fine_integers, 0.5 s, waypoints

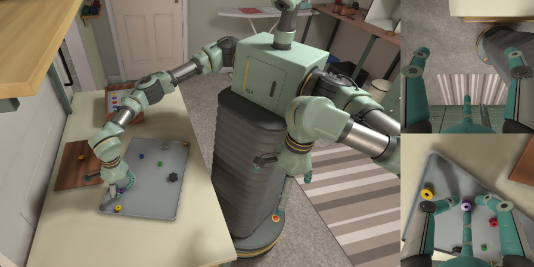R 641 -180 20, 0 0 -100, -71 -70 0, 35, tips 0 -25 147, 22 13 147, -22 13 147. L 363 270 240, 0 0 -100, 0 -100 0, 142, tips 0 82 147, 71 -41 147, -71 -41 147. Base. Camera 802 389 764, -53 -53 -66, -72 69 3
64071,-17973,2003,28946,-12137,-44,3486,0,-2543,14669,2203,1277,14678,-2200,1269,14668,36322,27034,24016,31401,0,-29,14210,0,8201,14657,7110,-4105,14652,-7110,-4104,14653,0,0,0

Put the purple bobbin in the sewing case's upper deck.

64041,-18001,1960,28948,-12134,-51,1699,0,-1579,14670,1420,803,14707,-1358,839,14678,36339,27044,24007,31409,1,-15,14210,0,8202,14656,7111,-4105,14652,-7111,-4104,14652,-13,-4,1
